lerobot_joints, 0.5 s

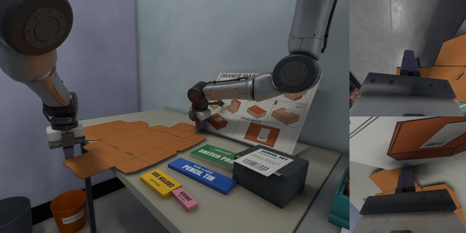R joints -3 -2 -3 86 -25 -73 113, 401 -259 30, 20 -35 -91, -94 20 -28, 0. L joints 34 20 -57 47 44 -57 18, 529 248 -2, 7 0 -100, -11 -99 0, 0. Torso joints 559. Base. Camera -85 368 260, 70 -67 -23, -69 -72 1
{"right_j1.pos": -3.4, "right_j2.pos": -2.0, "right_j3.pos": -3.5, "right_j4.pos": 85.6, "right_j5.pos": -24.7, "right_j6.pos": -72.9, "right_j7.pos": 113.1, "right_grip.pos": 0, "left_j1.pos": 34.1, "left_j2.pos": 19.9, "left_j3.pos": -57.4, "left_j4.pos": 46.9, "left_j5.pos": 43.8, "left_j6.pos": -57.3, "left_j7.pos": 18.1, "left_grip.pos": 0, "t1.pos": 559.3, "forward.pos": 0.0, "left.pos": 0.0, "turn_left.pos": 0.0}

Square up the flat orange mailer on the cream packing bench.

{"right_j1.pos": -3.3, "right_j2.pos": -2.0, "right_j3.pos": -3.5, "right_j4.pos": 85.5, "right_j5.pos": -24.7, "right_j6.pos": -72.8, "right_j7.pos": 113.2, "right_grip.pos": 0, "left_j1.pos": 34.1, "left_j2.pos": 19.9, "left_j3.pos": -57.4, "left_j4.pos": 47.0, "left_j5.pos": 43.8, "left_j6.pos": -57.3, "left_j7.pos": 18.1, "left_grip.pos": 0, "t1.pos": 559.3, "forward.pos": 0.0, "left.pos": 0.0, "turn_left.pos": 0.0}
